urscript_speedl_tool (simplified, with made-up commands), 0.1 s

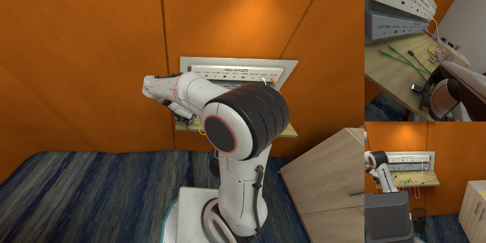R 20 538 487, 3 100 5, 100 -3 -1, 0, tips 24 55 155, 26 75 157, 9 62 93, -14 59 83, -31 58 76. Base. Camera 1418, 0 74 67, 100 0 0

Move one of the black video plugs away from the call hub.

speedl(in_tool([-0.003, 0.004, 0.002, 0.00, 0.00, 0.00]), a=5)
rq_move(251)
set_thumb([-0.001, -0.031, 0.004])
set_index([-0.006, 0.035, 0.007])
set_middle([0.000, -0.002, 0.020])
set_ring([0.000, 0.000, 0.000])
set_little([0.002, -0.009, 0.017])
set_base([0.000, 0.000, 0.00])
